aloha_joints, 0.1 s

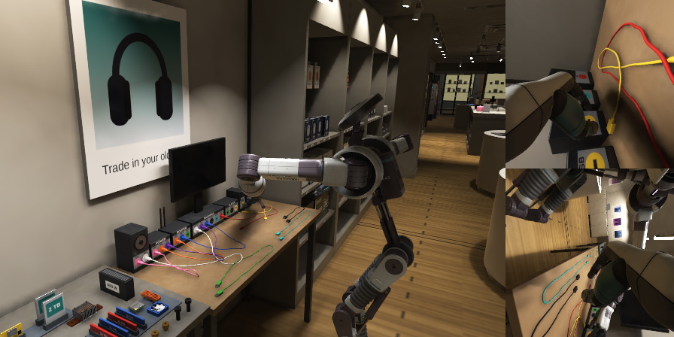R joints 98 104 -101 129 149 -47 -151, 417 -342 137, 61 44 -66, -50 86 12, 16, tips 21 33 153, 23 84 155, 9 54 92. L joints 114 20 -122 93 -5 -22 52, 820 -129 55, 74 -7 -66, -2 99 -12, 17, tips 21 -32 153, 23 -84 155, 9 -54 93. Torso joints 487. Base. Camera -318 1760 835, 49 -84 -24, -86 -50 1
[1.982, 0.353, -2.134, 1.617, -0.092, -0.384, 0.902, 0.14, 0.021, -0.032, 0.153, 0.023, -0.084, 0.155, 0.009, -0.054, 0.093, 1.704, 1.820, -1.764, 2.244, 2.596, -0.820, -2.640, 0.13, 0.021, 0.033, 0.153, 0.023, 0.084, 0.155, 0.009, 0.054, 0.092, 0.487, 0.000, 0.000, 0.000]

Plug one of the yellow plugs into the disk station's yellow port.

[2.009, 0.364, -2.142, 1.664, -0.071, -0.409, 0.896, 0.14, 0.021, -0.033, 0.153, 0.023, -0.084, 0.155, 0.009, -0.054, 0.093, 1.704, 1.821, -1.764, 2.245, 2.595, -0.819, -2.640, 0.14, 0.021, 0.032, 0.153, 0.023, 0.084, 0.155, 0.009, 0.054, 0.093, 0.487, 0.000, 0.000, 0.000]
